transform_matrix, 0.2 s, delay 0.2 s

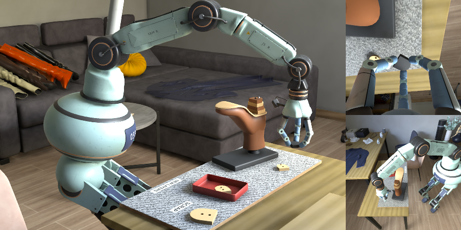R 615 -109 77, 0 0 -100, 95 31 0, 31, tips 0 -24 146, 19 11 146, -22 13 147. Base. Camera 446 -1724 636, -14 95 -28, 99 14 -1
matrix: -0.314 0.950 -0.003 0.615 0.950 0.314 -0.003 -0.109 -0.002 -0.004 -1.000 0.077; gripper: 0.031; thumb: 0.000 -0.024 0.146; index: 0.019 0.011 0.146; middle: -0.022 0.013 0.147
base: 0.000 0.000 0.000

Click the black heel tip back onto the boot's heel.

matrix: -0.466 0.885 -0.007 0.602 0.885 0.466 -0.002 -0.108 0.002 -0.007 -1.000 0.166; gripper: 0.016; thumb: 0.000 -0.018 0.144; index: 0.012 0.007 0.143; middle: -0.015 0.009 0.144
